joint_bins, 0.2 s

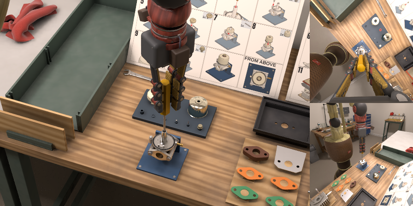R joints 19 9 26 95 0 50 114, 547 -175 196, 0 -1 -100, 74 -67 1, 21. Torso joints 246. Base. Camera -183 -324 947, 68 16 -71, 25 -97 2

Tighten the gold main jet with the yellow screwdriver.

128 128 128 128 127 128 156 22 128 128 128 128
